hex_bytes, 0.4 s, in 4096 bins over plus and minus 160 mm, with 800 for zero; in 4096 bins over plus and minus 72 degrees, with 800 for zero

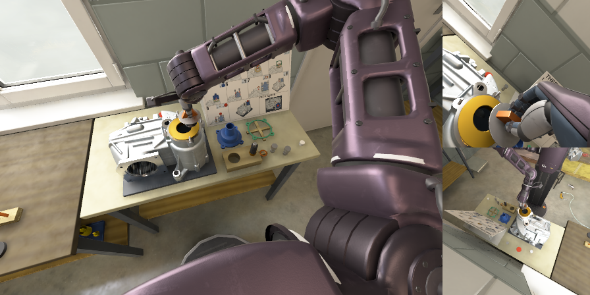R -93 367 365, 0 100 0, -27 0 96, 7, tips 12 29 104, 21 48 105, 5 49 105, -8 34 48, -18 34 44. Base. Head -20 57. Camera 1347, 0 84 55, 100 0 0

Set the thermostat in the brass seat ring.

8E985A879800800800FFF800800800800800800800800800800800800800800800800800800800800
